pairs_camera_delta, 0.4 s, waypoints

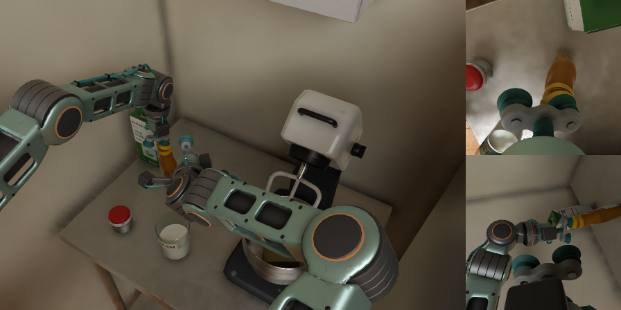R -98 -9 882, -10 -46 88, 23 85 47, 40. L -213 -34 1106, -11 73 67, 86 -27 44, 0. Camera 967, 1 -69 -72

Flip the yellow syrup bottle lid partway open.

R: position x=+1 y=+0 z=-1 | L: position x=-1 y=-1 z=-2 rotation rx=-0.2 ry=-0.3 rz=+0.3 grip=+40
